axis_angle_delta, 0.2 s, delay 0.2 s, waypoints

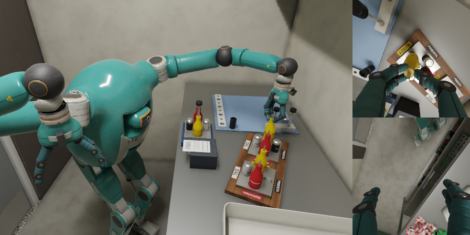R 271 -386 286, 0 0 -100, 50 87 0, 126, tips 0 -75 146, 12 74 147, -12 74 147. L 609 349 162, -2 2 -100, 78 -63 -2, 9, tips 0 12 143, 12 -14 146, -12 -14 146. Base. Camera 726 -614 707, -46 72 -53, 84 54 0

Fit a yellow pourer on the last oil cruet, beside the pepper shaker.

right position: 0.0 0.0 0.0; rotation: -0.97 0.24 -0.01 0.1
left position: 0.2 -0.2 -1.1; rotation: 0.72 0.69 0.00 3.2; gripper: 0.0; thumb: 0.0 -3.7 -2.6; index: 0.0 3.4 -1.9; middle: 0.0 3.4 -2.0
base: 0.0 0.0 0.0
